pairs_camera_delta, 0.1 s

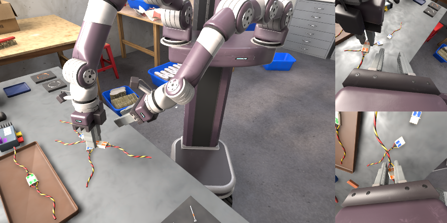R -227 91 662, -3 84 54, 21 -52 83, 20. L -146 20 696, -81 35 48, 23 -56 79, 38. Camera 542, 1 -81 -59

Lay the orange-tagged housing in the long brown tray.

R: position x=-53 y=+11 z=-16 rotation rx=-5.0 ry=+7.5 rz=+9.1 grip=-20 | L: position x=-15 y=-14 z=+16 rotation rx=+0.0 ry=+3.0 rz=+2.7
